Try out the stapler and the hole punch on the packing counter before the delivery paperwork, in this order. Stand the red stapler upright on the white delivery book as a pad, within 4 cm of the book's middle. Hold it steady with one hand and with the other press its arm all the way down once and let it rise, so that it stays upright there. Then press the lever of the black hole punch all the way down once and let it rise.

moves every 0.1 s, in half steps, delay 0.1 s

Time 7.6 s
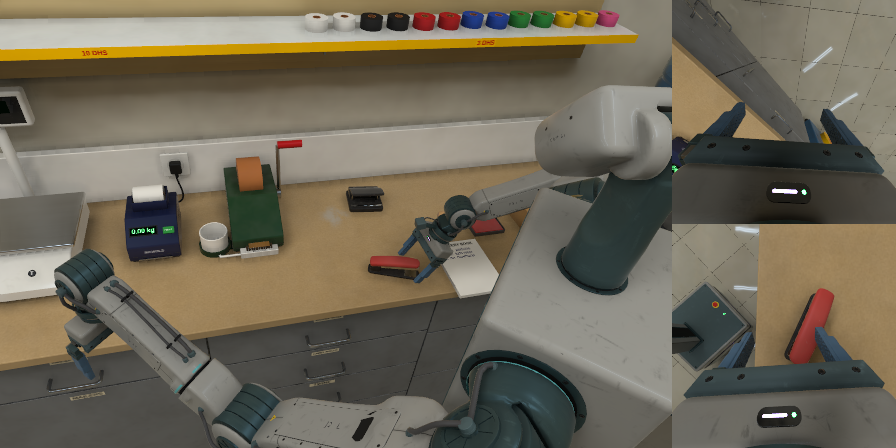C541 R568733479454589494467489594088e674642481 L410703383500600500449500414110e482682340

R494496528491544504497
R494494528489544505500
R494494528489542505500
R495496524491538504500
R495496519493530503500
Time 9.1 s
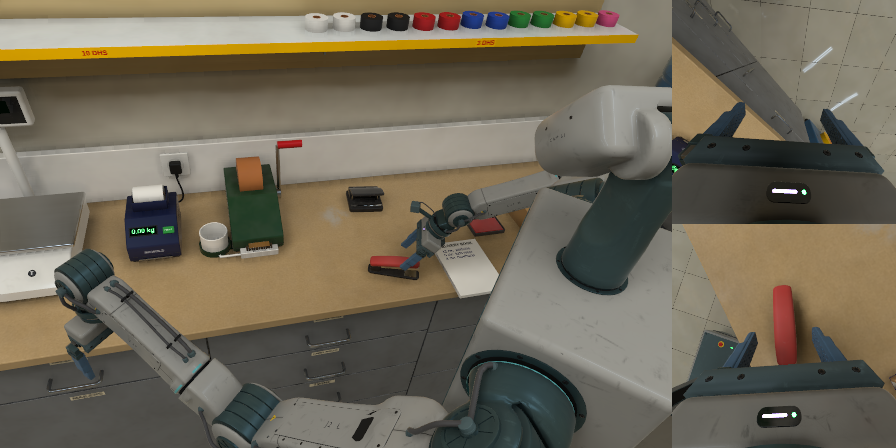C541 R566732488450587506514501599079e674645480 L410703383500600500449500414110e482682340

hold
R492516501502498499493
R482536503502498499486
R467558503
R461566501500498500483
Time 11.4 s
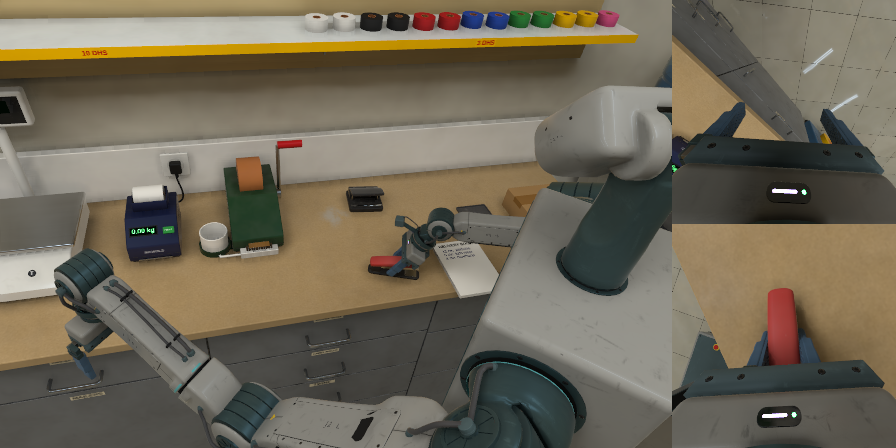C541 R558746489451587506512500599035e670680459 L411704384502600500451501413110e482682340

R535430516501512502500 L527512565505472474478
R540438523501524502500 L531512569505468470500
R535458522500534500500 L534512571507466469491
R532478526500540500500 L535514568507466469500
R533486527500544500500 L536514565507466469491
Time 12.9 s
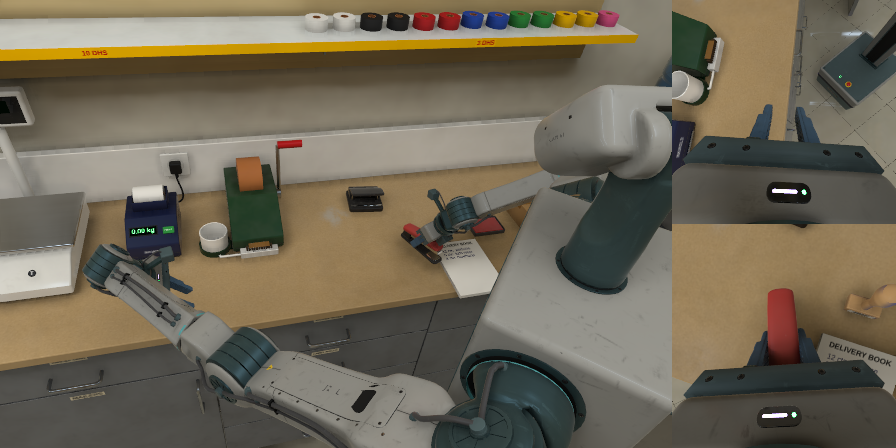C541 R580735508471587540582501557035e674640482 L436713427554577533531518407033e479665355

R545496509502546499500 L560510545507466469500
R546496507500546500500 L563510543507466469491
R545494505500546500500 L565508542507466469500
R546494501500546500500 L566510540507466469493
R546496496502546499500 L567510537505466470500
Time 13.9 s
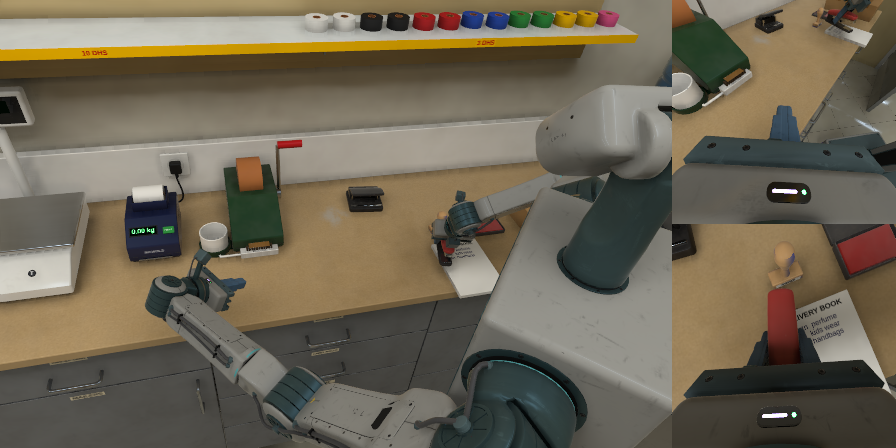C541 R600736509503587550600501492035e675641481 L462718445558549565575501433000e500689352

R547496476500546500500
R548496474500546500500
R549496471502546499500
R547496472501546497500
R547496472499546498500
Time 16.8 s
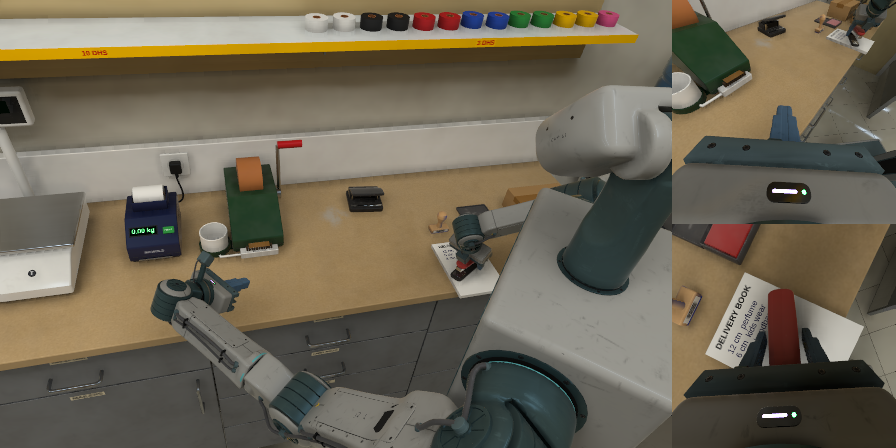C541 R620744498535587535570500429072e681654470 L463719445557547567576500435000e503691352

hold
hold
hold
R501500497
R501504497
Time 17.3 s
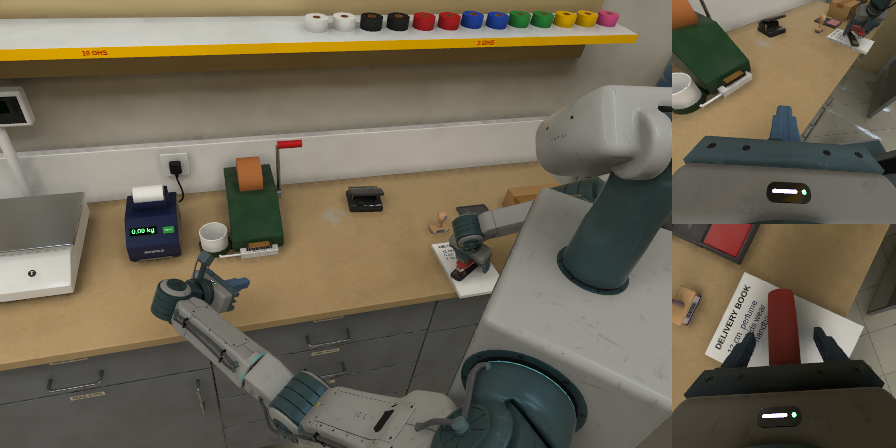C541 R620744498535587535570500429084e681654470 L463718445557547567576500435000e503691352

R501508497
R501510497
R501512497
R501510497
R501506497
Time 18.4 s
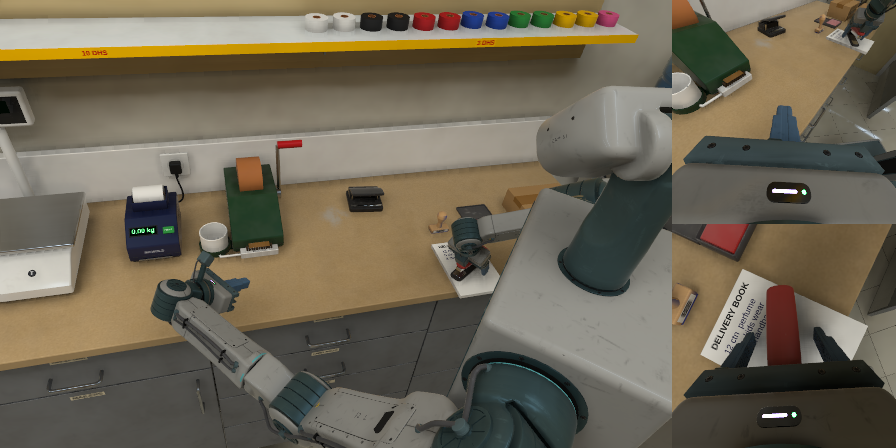C541 R620746498536586536570500429083e681661465 L463718445557547567576500435000e503691352

R430516483490500508500
R407518480486500514500
R396518478484500518500
R391518478482500518500
R391518476482500518500
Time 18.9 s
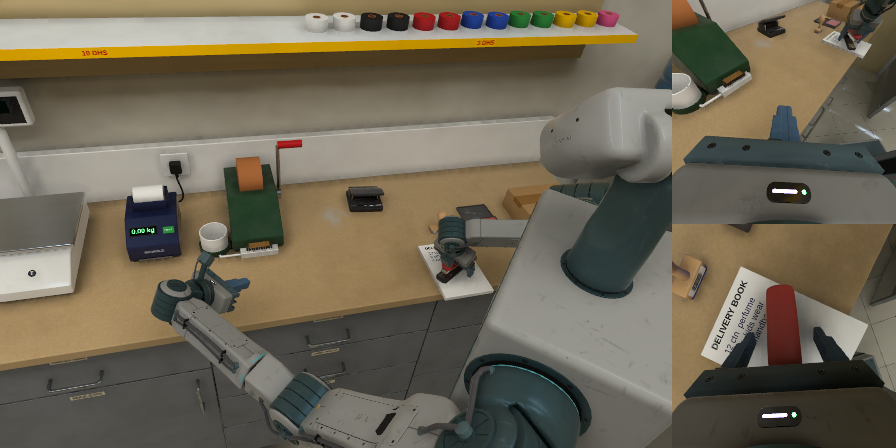C541 R607746495532589532570500428083e675677458 L463718445557547567576500435000e503691352

R392518475484498518500
R392518475484498518500
R392518475484498518500
R390518474484500518500
R390518474484500518500
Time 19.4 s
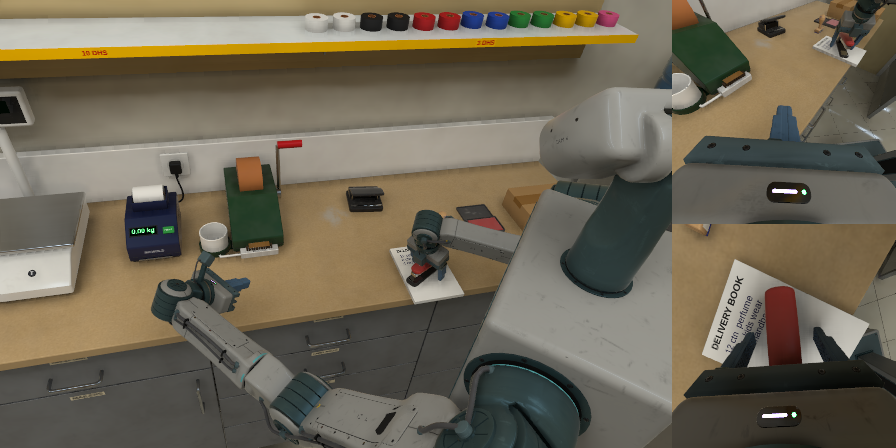C541 R584746490522595522570500428083e658696450 L464718445557547567576500435000e503691352

R391518476484500518500
R392518475484498518500
R392518475485498515500
R392518475485500515500
R395518476485500515500
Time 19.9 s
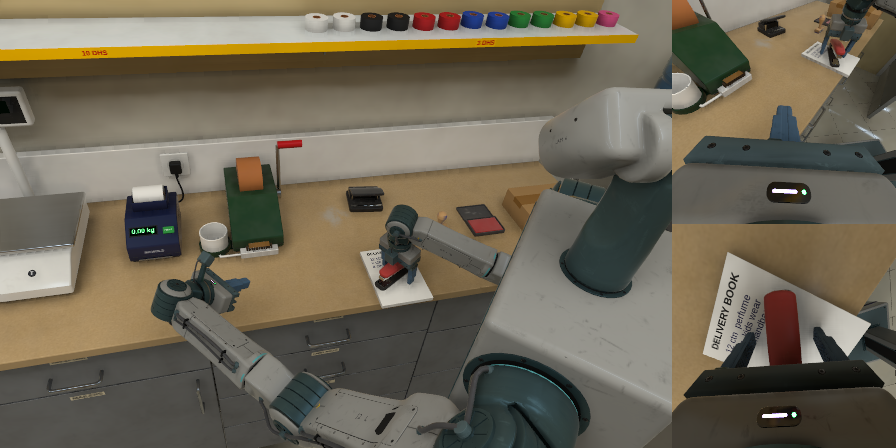C541 R559747485509599510570500429083e633709443 L463718445557547567576500435000e503691352

R394518475485500515500
R394518475485500515500
R392518473485500515500
R390516474485500515500
R390516474485500515500
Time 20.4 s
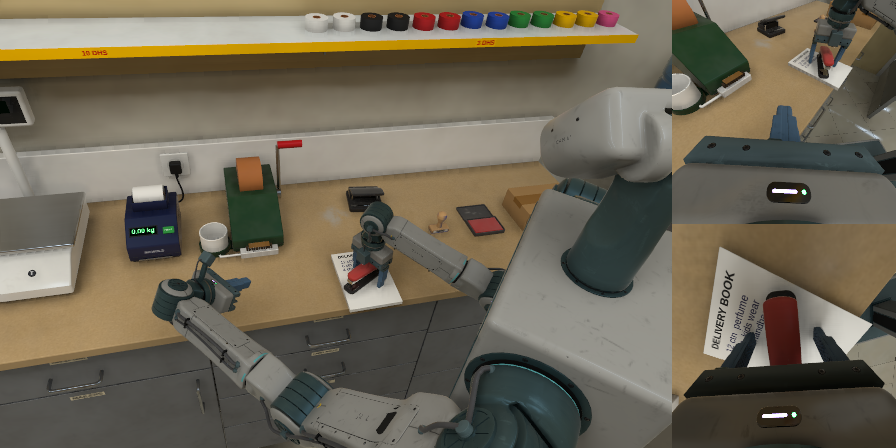C541 R540747481500600500570500428083e617713440 L464718445557547567576501435000e503691352

R392516473485500515500
R392516473483500516500
R392516473484500518500
R391516472484500518500
R391516472483500516500
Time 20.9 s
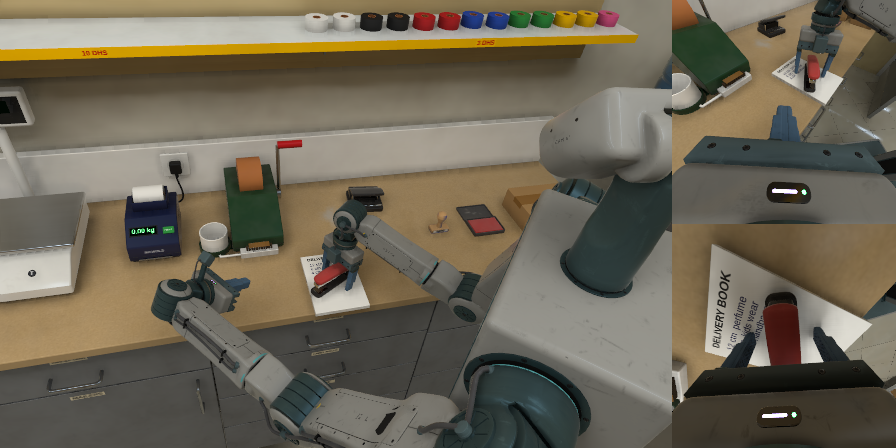C541 R515747476488599489570500428083e595713436 L464718445557547567576501435000e503691352

R391516472483500516500
R392516473485500515500
R396516474486500514500
R403516475488500512500
R424518479490500508500
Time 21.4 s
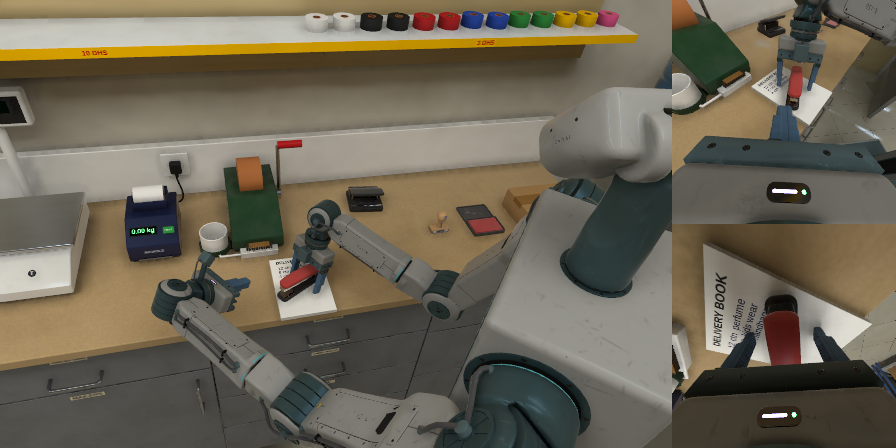C541 R495746471479596480570500428083e582710435 L464718445557547567576501435000e503691352

R446518484
R469518489
hold
hold
hold
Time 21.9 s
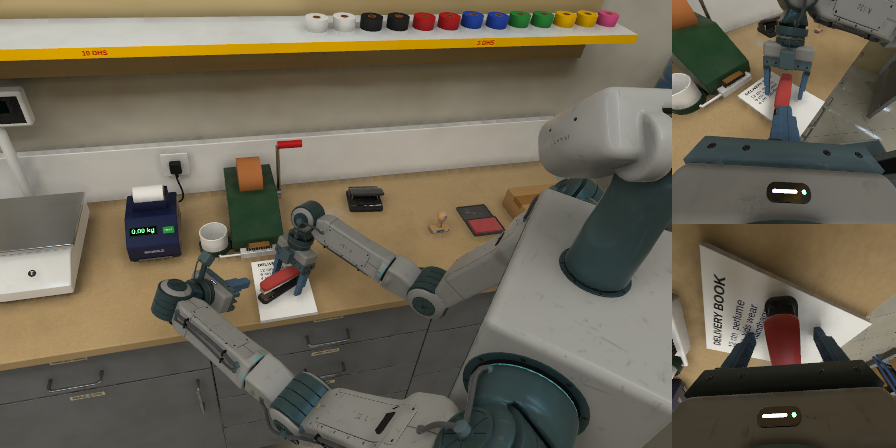C541 R484746469476594477570500428084e574707435 L464718445557547567576500435000e503691352

R498510494498500501500 L512506514501500497500
R502502495498500501490 L529514529500500496500
R508494499498496501500 L548522547501500491500
R519490503498492501478 L559524553502500490500
R525492509498490501500 L557526548503500492500
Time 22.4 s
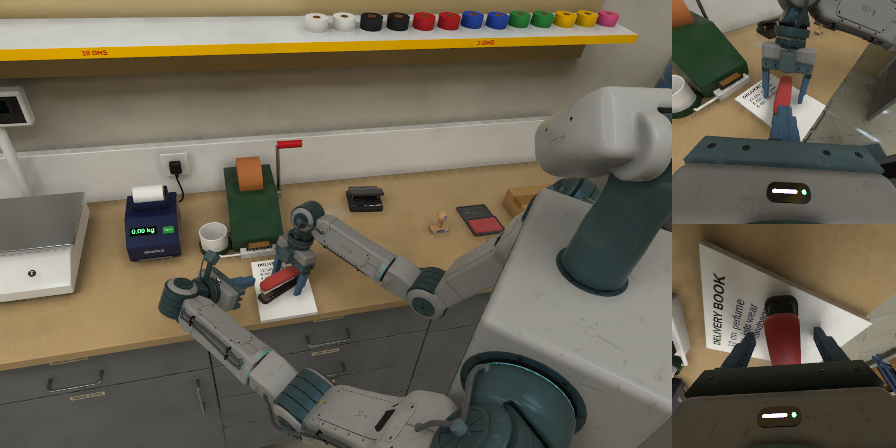C541 R484746469476594477570500429084e574707434 L467720449558546567576499435000e505691354

R529494512500490500460 L547528535502500495500
R520498507500492500460 L527528519
R510498502500496500460 L514522507
R502498499500498500490 L502514499
R500498500500500500490
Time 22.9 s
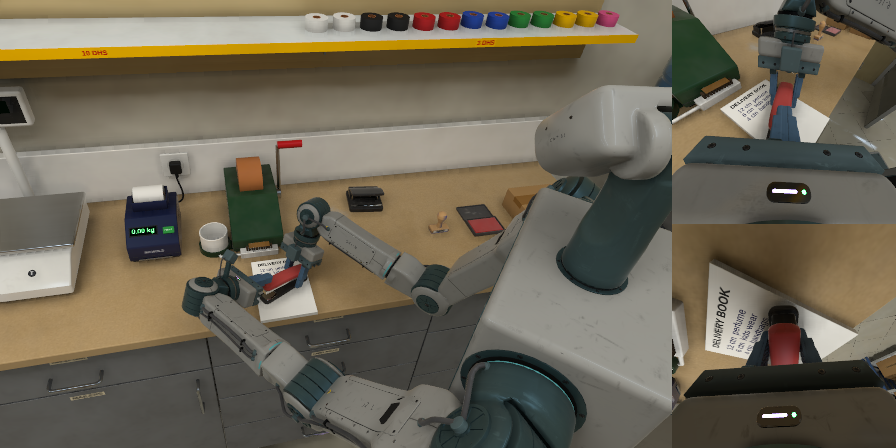C541 R488745471477594474574500433037e577708437 L476727457560542568576496435000e508690358

R500498500500500500490
hold
L504498498
hold
hold
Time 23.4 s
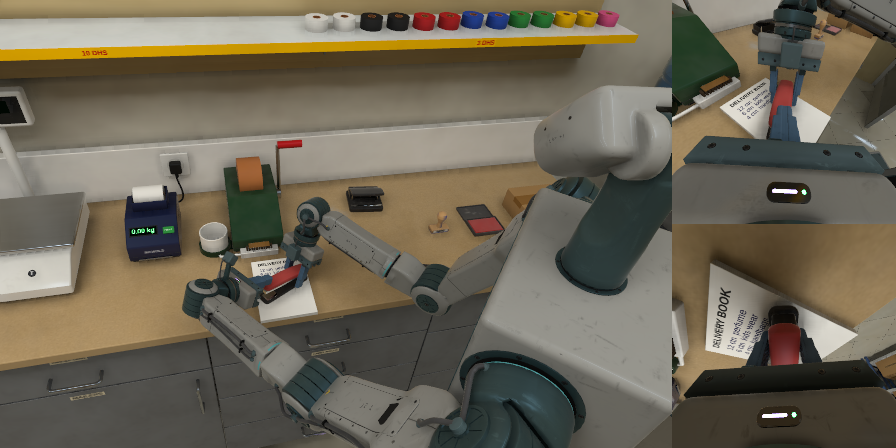C541 R488745471477594474575500433037e577708437 L476728457560542568576496435000e508690358

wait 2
L501502497
L501506497
L498510496
L498512496
L500512496
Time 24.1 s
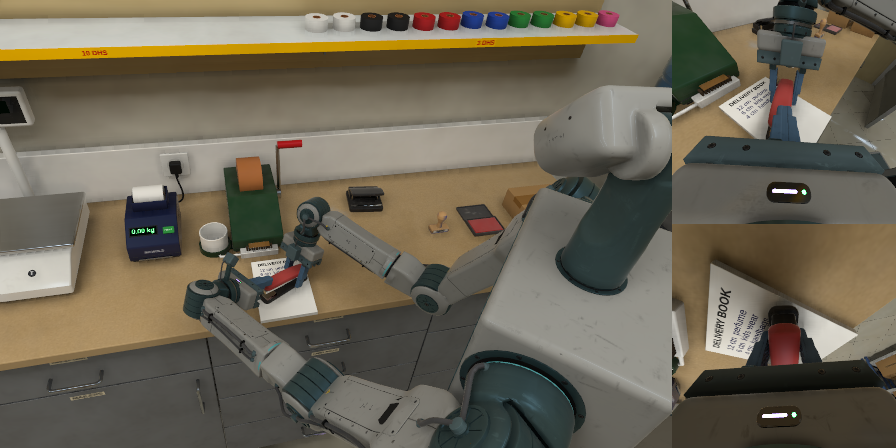C541 R488745471477594474575500433037e577708437 L476729457560542568576496435000e508690358

L500510496
L500512496
L500512496
L500512496
L500512496
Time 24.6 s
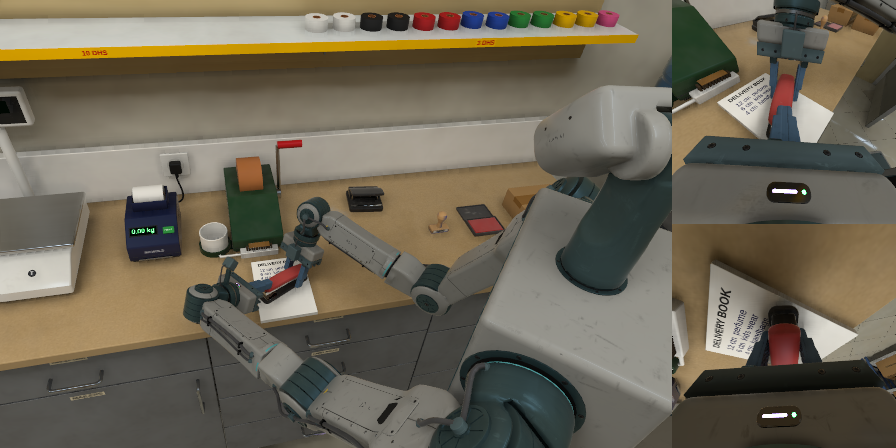C541 R488745471477594474575500433037e577707437 L475732457560542568576496435000e507689358

L500512496
L499512498
L501512497
L501514497
L501514497
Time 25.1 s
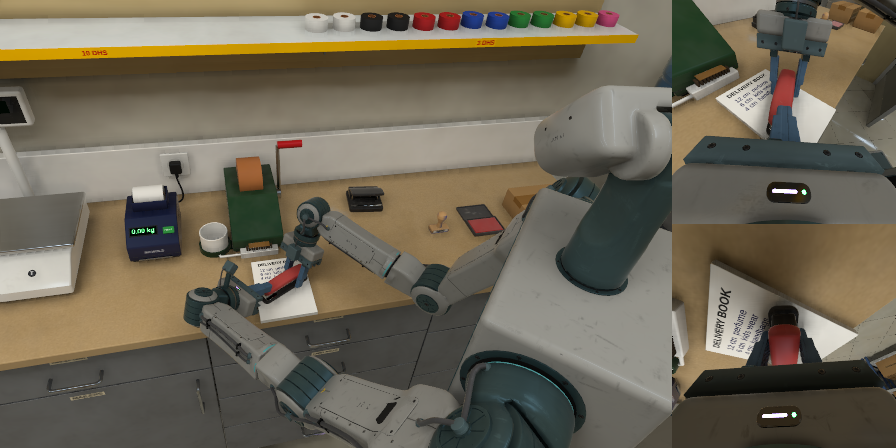C541 R488745471477594474575500433037e577707437 L475735456560542568576496435000e505688358

L503516497
L503522497
R500498500 L502498499500500500500
L504498498497500499500
hold
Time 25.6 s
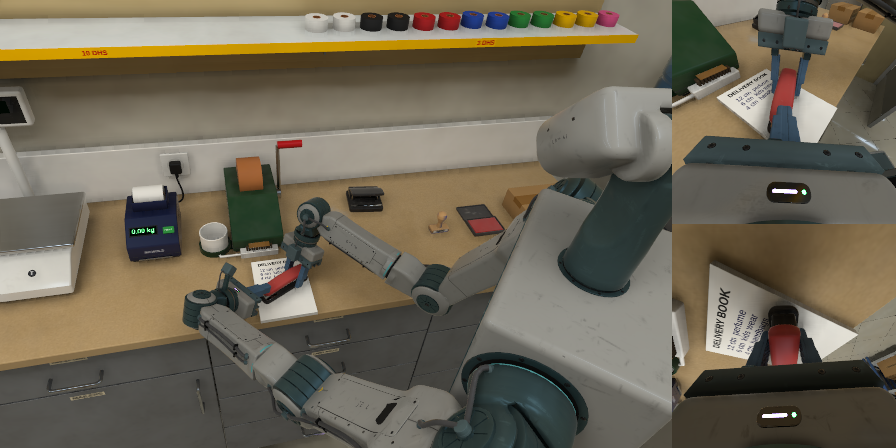C541 R488745471477594475574500433037e577707437 L475735456560541568576497435000e504687358

L503498501498500501500
hold
hold
L505484496498500501500
L505466496
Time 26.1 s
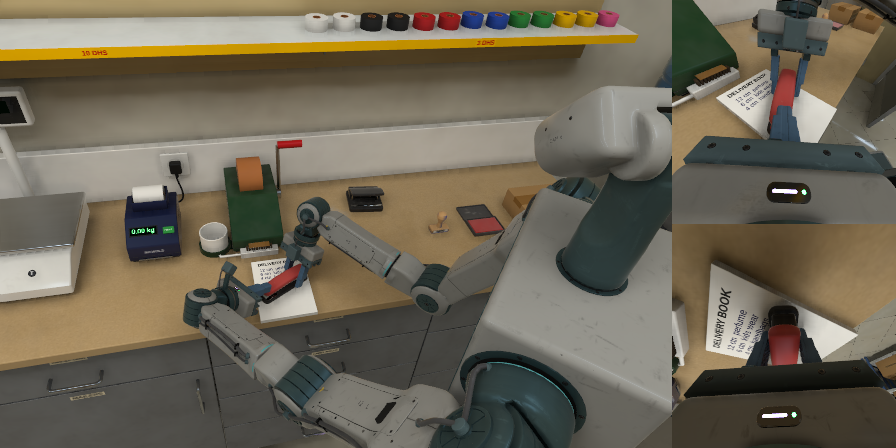C541 R488745471477594474575500433037e577707437 L475735456560541568576496435000e505688358

L504446494
L496432486500500500540
L482426458500500500540
L466422428500500500540
L454422404500500500540
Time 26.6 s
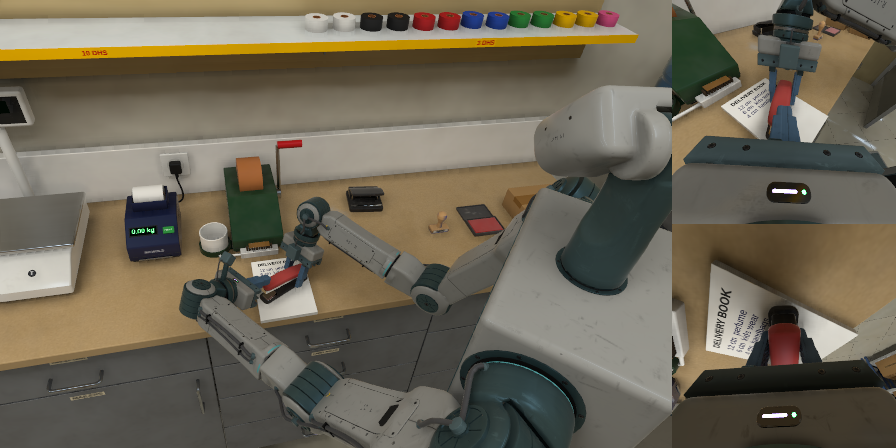C541 R488745471477594474575500433037e577707437 L474724454560542568576496435000e509691356

L451424397502500499540
L456432405502502499540
L464444419502502499540
L479464448500502500537
L489482474
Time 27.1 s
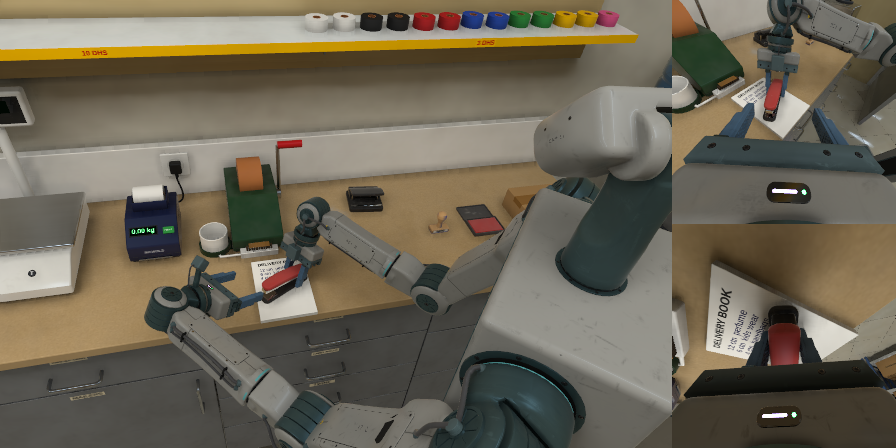C541 R488745471477594474575500433037e577707437 L464709433560542568576497435103e505697344

hold
L501496497
hold
R501498497500500500540
R501498497500500500540
R501498497500500500540
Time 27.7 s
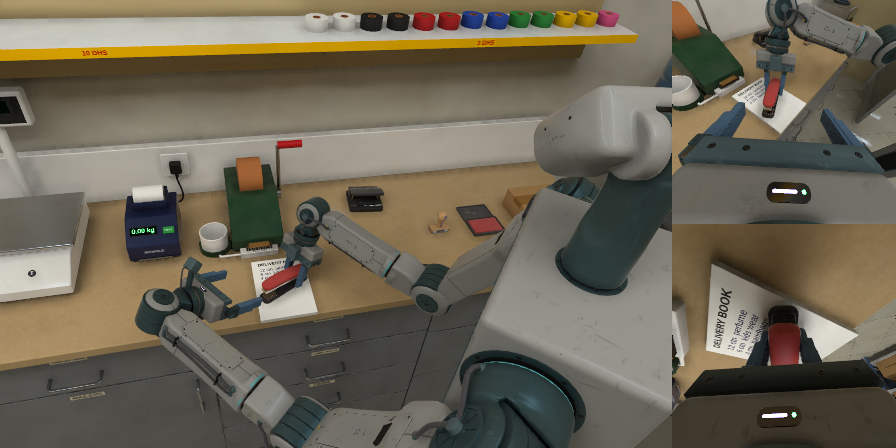C541 R488745471477594474575500433037e577707437 L463708432560542568576496435110e504697344

R501498497500500500540
R501498497500500500538
hold
hold
hold
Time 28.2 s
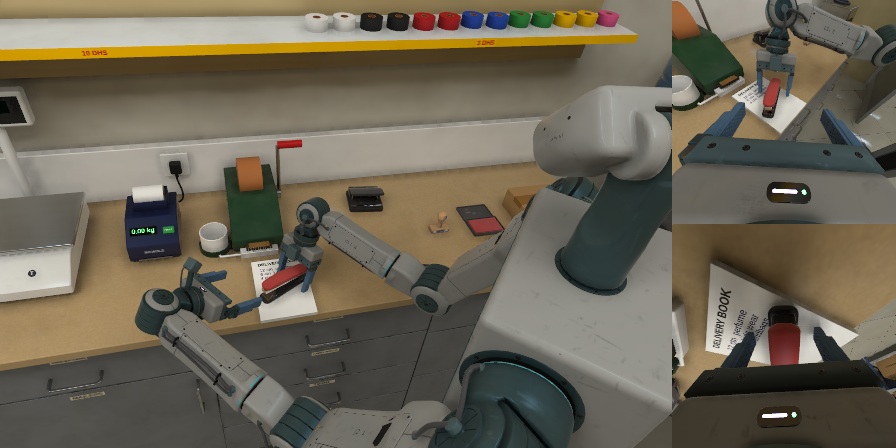C541 R488745471477594474575500433084e577708437 L463708432560542568576496435110e504697344

R499498498
R494496492
R486494482
R481496475
R481500475
R488506481
R494512492
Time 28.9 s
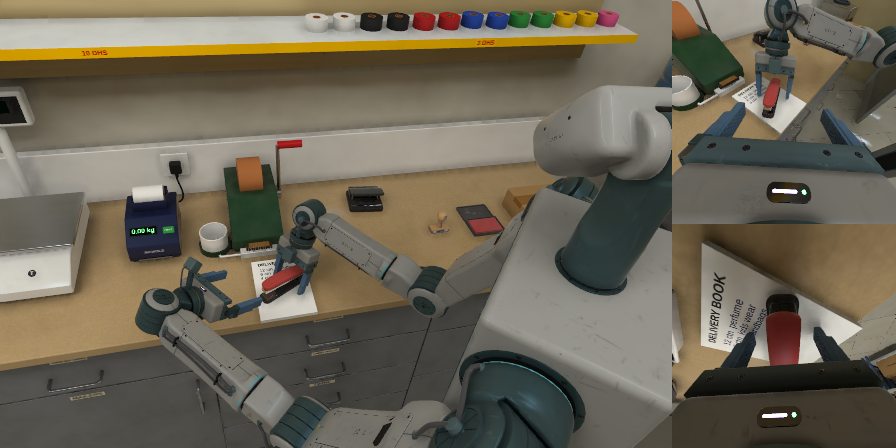C541 R485745468477594474575500433084e575707435 L463708432560542568576496435110e504697344

R499514498
R504518498
R511518500
R522518502
R549518508504500494500
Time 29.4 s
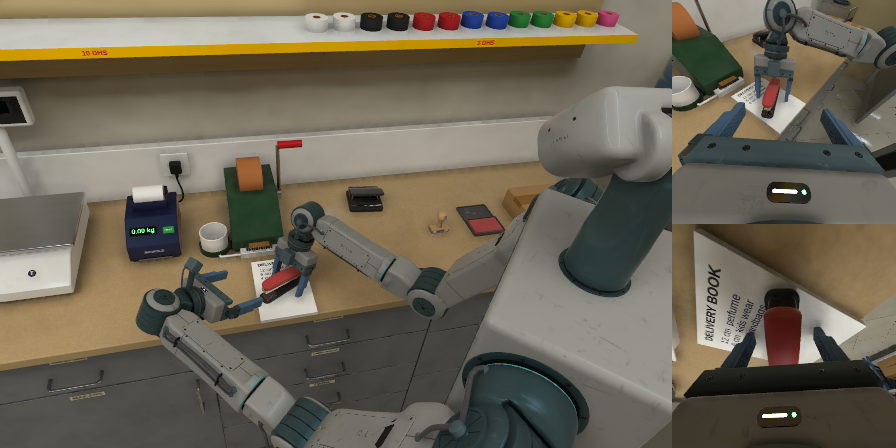C541 R485746467476594474574500433083e574707434 L464707431560542568576497435110e504697344

R577520514509500490500
R601520519512500488500 L504496500500500500500
R613520522514500486500 L505496502
R617520525515500485500
R614520524515500485500
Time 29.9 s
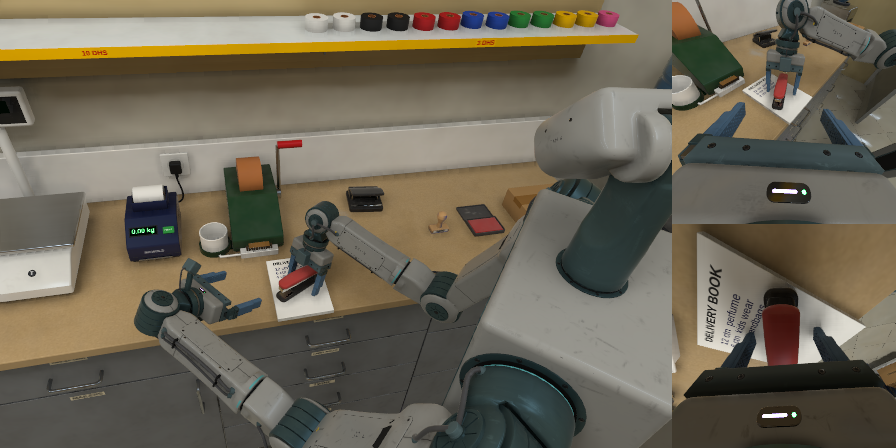C541 R498746470481596479574500433083e585711435 L463707431560542568576496435110e504697344

R614520524517500484500
R614520524517498484500
R616520523517498484500 L503498501
R616520523515498485500
R614518524515500485500
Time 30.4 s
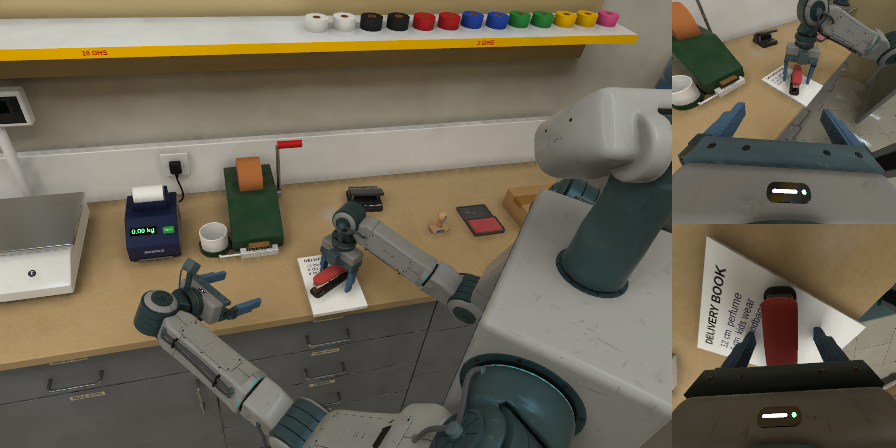C541 R521747475491599491574500433083e602714436 L463707431560542568576496435110e504697344

R612518525515500485500
R614518524515500485500
R616516523515500485500
R616516523515500485500 L503498503
R618514525515498485500
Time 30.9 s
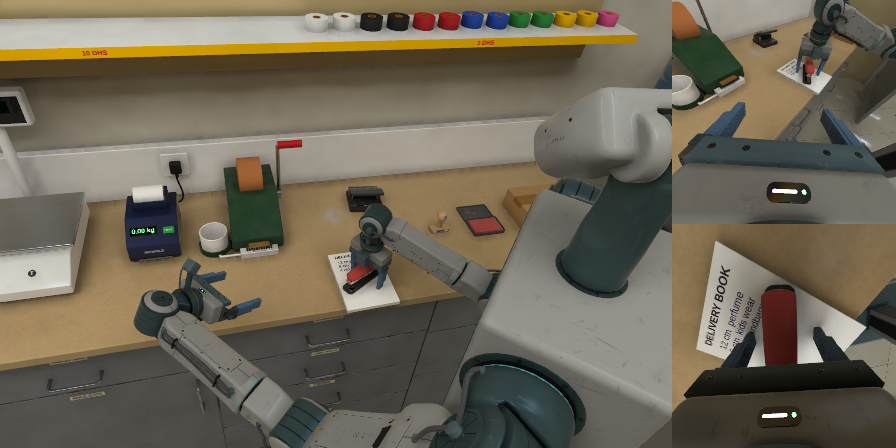C541 R543747480501600502574500433083e622713440 L463708431560542568576496435110e504697344

R617514525515498485500
R617514527515500485500
R617514525515500485500
R617514525517500484500
R617514525517498484500
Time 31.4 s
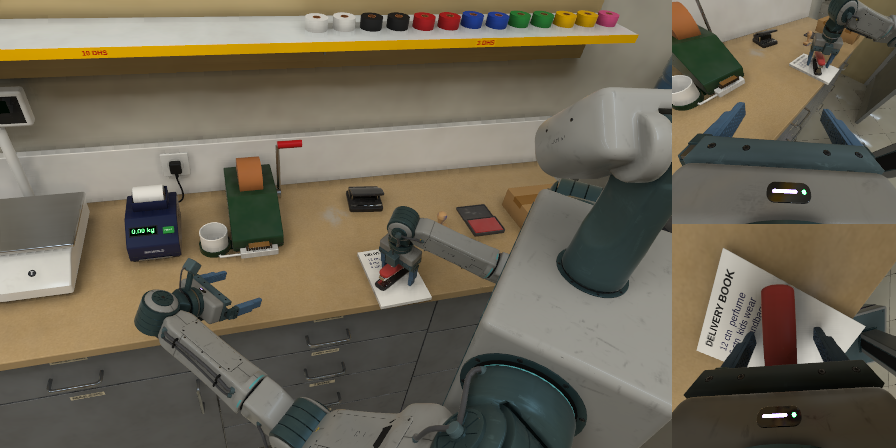C541 R566747484510599512574501433083e644705445 L463708431560542568576496435110e504697344

R617514527516500482500
R617514527515500485500
R617514527515500485500
R617514527515500485500
R617514525515500485500
